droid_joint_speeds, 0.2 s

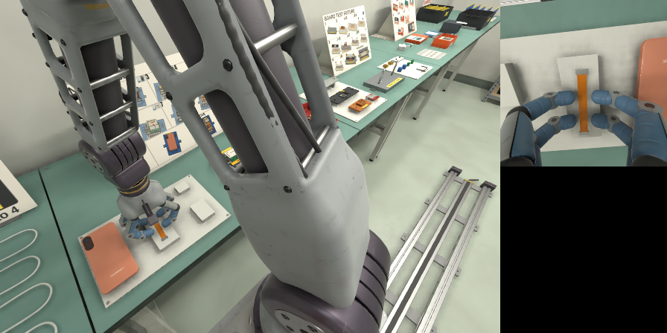R joints -16 23 134 0 22 -70, 669 106 17, 1 0 -100, 7 100 0, 20, tips 18 -18 130, 18 18 130, -18 18 131, -18 -18 130. Torso joints 364. Camera 288 135 519, 53 -48 -70, -67 -74 0

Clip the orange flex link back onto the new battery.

[0.00, 0.03, 0.01, 0.00, -0.03, 0.00, 0.85, 0.000, 0.007, -0.003, 0.000, -0.008, 0.001, 0.000, -0.008, 0.001, 0.000, 0.008, 0.002, 0.000]
